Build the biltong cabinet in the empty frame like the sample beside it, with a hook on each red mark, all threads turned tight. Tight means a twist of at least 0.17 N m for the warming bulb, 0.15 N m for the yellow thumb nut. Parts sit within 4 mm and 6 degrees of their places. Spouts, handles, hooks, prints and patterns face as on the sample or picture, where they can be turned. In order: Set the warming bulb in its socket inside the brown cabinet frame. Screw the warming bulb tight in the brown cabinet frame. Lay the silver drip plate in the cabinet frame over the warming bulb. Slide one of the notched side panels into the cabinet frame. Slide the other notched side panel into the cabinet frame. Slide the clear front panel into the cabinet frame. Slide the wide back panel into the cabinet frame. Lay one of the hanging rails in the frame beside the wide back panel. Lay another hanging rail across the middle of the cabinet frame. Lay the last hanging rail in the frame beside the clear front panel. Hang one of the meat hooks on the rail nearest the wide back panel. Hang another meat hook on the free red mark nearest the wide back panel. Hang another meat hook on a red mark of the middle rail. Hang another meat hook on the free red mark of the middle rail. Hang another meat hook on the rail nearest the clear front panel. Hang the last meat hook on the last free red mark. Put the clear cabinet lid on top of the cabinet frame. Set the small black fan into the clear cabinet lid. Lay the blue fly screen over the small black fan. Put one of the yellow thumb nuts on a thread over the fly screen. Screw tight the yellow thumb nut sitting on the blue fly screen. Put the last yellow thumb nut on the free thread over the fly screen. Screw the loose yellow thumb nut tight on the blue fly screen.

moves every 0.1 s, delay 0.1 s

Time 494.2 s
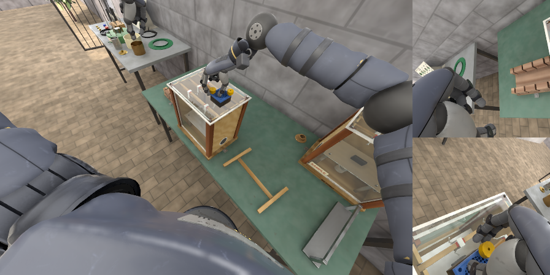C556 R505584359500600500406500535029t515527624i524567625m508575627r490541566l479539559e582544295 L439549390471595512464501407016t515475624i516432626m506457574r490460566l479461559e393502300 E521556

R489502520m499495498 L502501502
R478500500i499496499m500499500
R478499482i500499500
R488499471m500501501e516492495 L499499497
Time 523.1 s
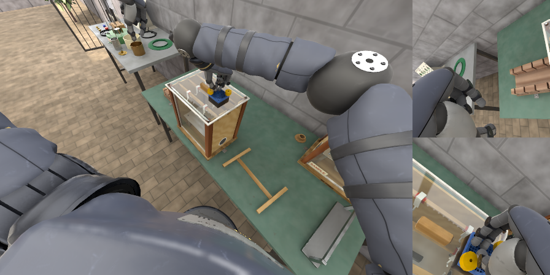C556 R505584362501600501577499564000t509546619i523560625m507563625r490540566l478539559e551536299 L439549390471595512464500407016t515475624i516432626m506457574r490460566l479461559e392502300 E521556

R488489497t506489505i500498500m499497499
R489487496t508499501i499492498m499493497r500500498l500500498
R495492497499500500500t504493502i500499500m500499500r500500501l501500500
R501496500r500500501 L501500501
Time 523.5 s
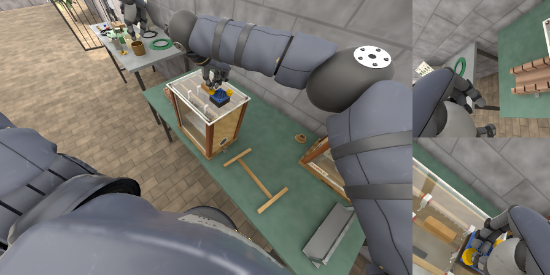C556 R503580361500600501576499565000t515541622i523555624m506556624r490540565l478539559e551534299 L439549390471595512464501407016t515475624i516432626m506457574r490460566l479461559e393502300 E521556

Rr500500501l500500501
R503500500
hold
hold
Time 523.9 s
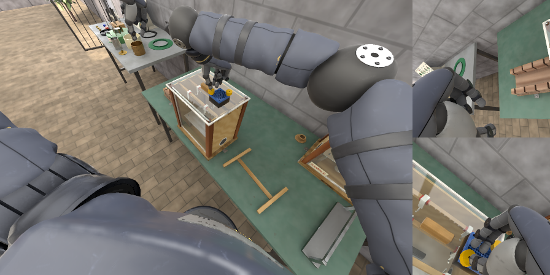C556 R503579361500600500576500565008t515535624i523558625m507558625r490540566l478539559e550533298 L439549390471595512464500407016t515475624i516432626m506457574r490460566l479461559e393502299 E521556

R498500500
hold
Rt500491500i500510500m500510500 L500500500
R499501500t500489500i500512500m500512500 L499500499
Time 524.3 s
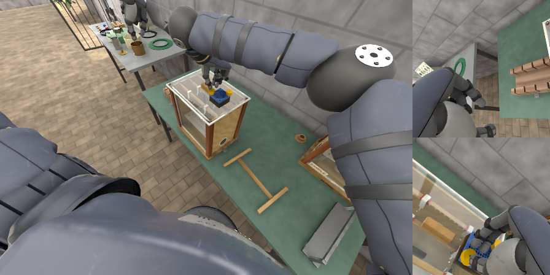C556 R503579361500600500576500565008t515535624i523558625m507558625r490540566l478539559e550533299 L439549390471595512464500407016t515475624i516432626m506457574r490460566l479461559e393502300 E521556

R498501500
hold
hold
hold
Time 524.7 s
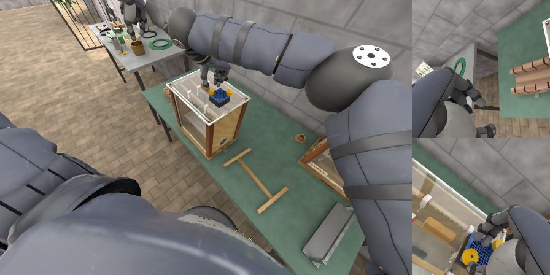C556 R502580362500600500576500565030t515525624i523570625m507570625r490540566l478539559e550534299 L439549390471595512464501407016t515475624i516432626m506457574r490460566l479461559e393502300 E521556

hold
hold
R499504499t500502500i500497500m500497500
R499509498t500508499i500496499m500496499r500500499l501500499
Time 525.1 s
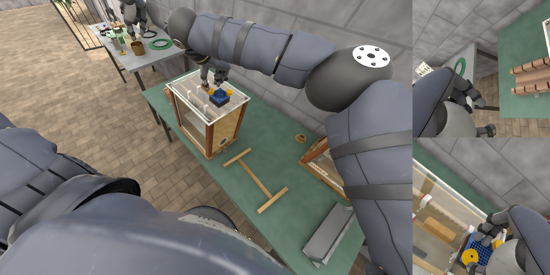C556 R502580362500600500576500565031t515524624i523570625m507570625r490540566l478539559e550534299 L439549390471595512464501407016t515475624i516432626m506457574r490460566l479461559e393502299 E521556

R500510499t500502500i500498500m500498500r499500500l501500500
R500508500t501509498i500496499m500495498r500500499l500500499
R500507500t500497501i500500501m500500501r500500501l500500501
R500507499t500504500i500499500m500498500r500500499l500501500
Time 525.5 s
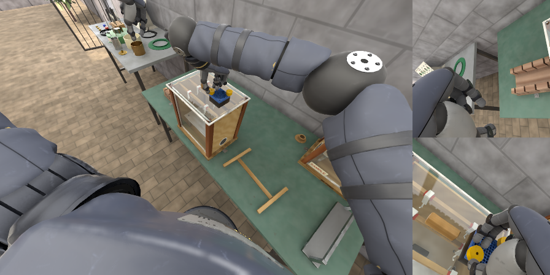C556 R502584361500600500576500565021t515529623i523565625m507565624r490540566l479539559e550536299 L439549390471595512464500407016t515475624i516432626m506457574r490460566l479461559e393502300 E521556

R501505500t500497501i500502501m500502501r500500501l500500501
hold
hold
Rm500501500
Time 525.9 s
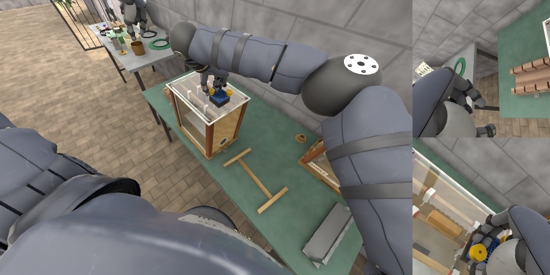C556 R502585361500600500576500565025t515527624i523567626m507566625r490540566l478539560e550537299 L439549390471595512464500407016t515475624i516432626m506457574r490460566l479461559e393502299 E521556

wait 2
R501500500501492500500e508496500
R501500500501483500500
R501500500500474500500
R500500500500467500500
